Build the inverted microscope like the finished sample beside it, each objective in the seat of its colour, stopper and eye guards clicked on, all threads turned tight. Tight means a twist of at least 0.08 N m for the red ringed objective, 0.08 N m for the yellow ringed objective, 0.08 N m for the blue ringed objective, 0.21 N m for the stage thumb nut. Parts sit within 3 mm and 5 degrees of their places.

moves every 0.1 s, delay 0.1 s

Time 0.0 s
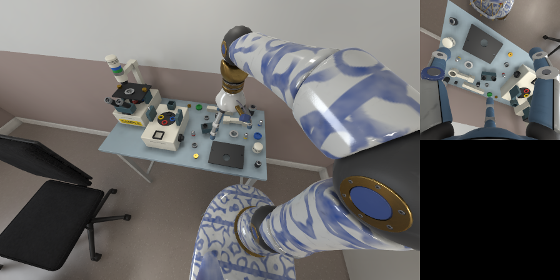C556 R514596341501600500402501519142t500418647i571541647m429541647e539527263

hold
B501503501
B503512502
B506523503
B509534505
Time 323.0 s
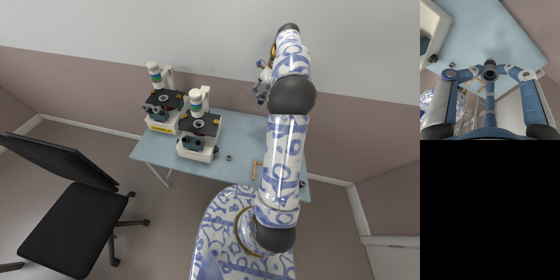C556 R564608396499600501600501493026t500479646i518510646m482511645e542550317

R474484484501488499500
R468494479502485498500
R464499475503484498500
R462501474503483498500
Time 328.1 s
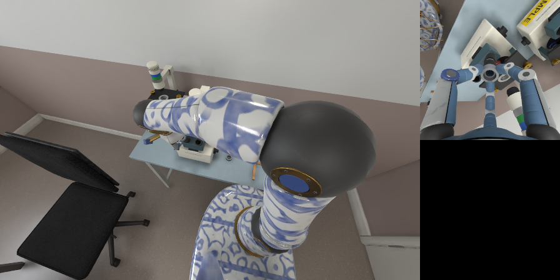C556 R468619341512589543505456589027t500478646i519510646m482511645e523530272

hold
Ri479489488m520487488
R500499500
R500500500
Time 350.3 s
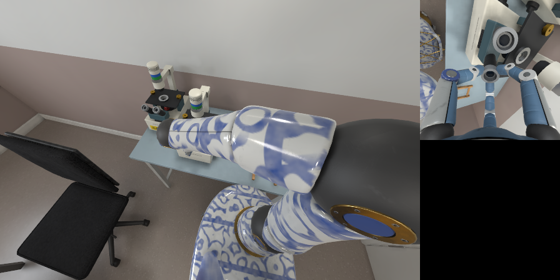C556 R484622337514586548538450578026t500480645i518511645m481511645e532528266

hold
R501501501t500524488i473482481m530485481
R500500500t500518491i479486487m524488487
Rt500506498i492495497m508496497
Rt500499500i500501500m499500500
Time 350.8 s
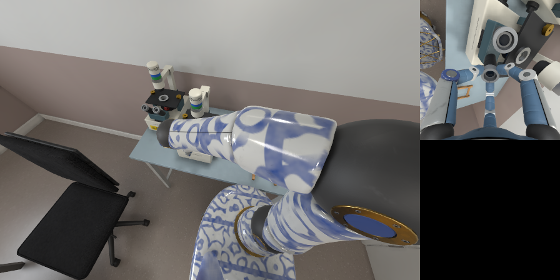C556 R484622337514586548538450578026t500480645i518511645m481511645e532528265

Ri500501500m499500500
Rt500499500i501501500m499500500
Rt500498500i501501500m499501500
Rt500494500i505503500m496503500
Rt500491500i507504500m494504500
Rt500494500
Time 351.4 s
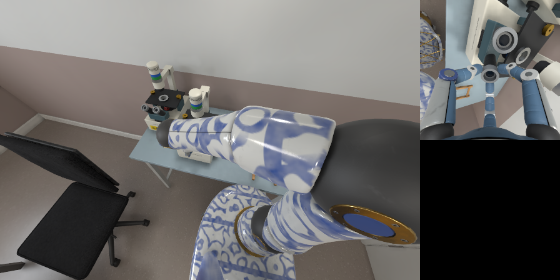C556 R484622337514586548538450578037t500473646i522514646m476514646e532528265

Rt500497501i504501501
hold
hold
R500494497
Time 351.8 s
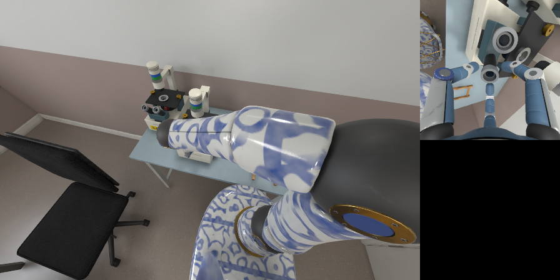C556 R484622337514586548538450578047t500469647i528516647m472516646e532528265

R500487493
R502478488
R507471485t500497500i502502500m498501501
R516470485t500491500i507504500m493504501
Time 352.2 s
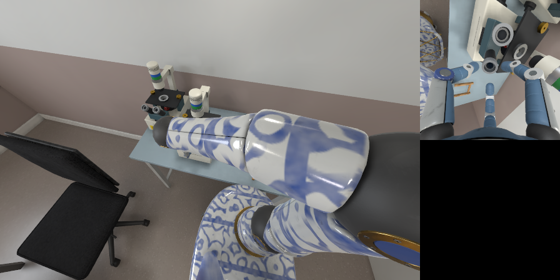C556 R484615333514586548538450578048t500468647i528516647m472516646e535527261

R525471487t500490500i508505500m492505500e527501474
R532474489
R535477490
R531481492
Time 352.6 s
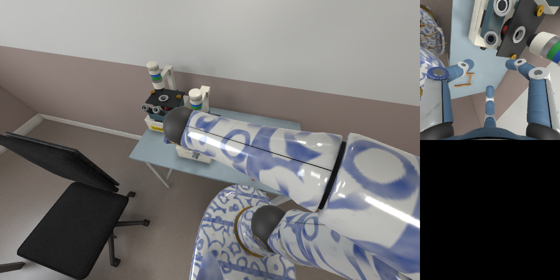C556 R496603328514586549538450578066t500458647i535520647m465521646e547528249

R525485494
R517489497
R511494498
R505497499
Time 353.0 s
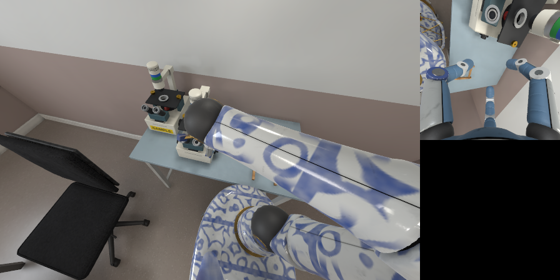C556 R505597325514586548538450578067t500458647i536521647m464521646e555531240

R501499500
hold
hold
hold
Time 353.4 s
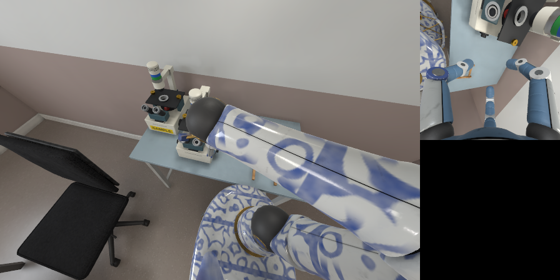C556 R506596325514586548538450578067t500458647i536521647m464521646e556531239

hold
hold
hold
hold
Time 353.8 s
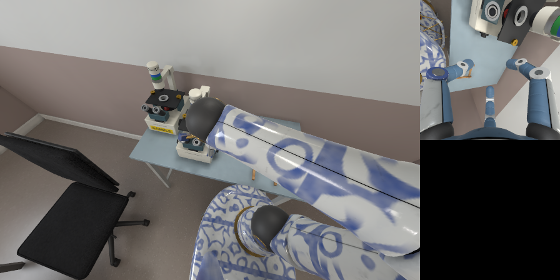C556 R506596325515586548538450578067t500458647i536521647m464521646e556531239

hold
hold
hold
hold
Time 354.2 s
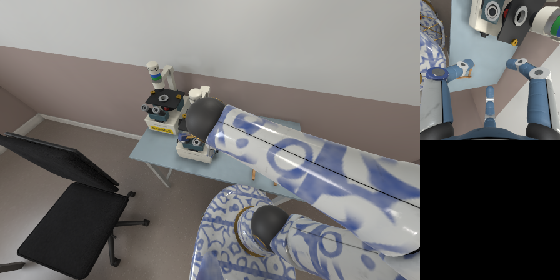C556 R506596325515586548538450578067t500458647i536521647m464521646e556531239

done
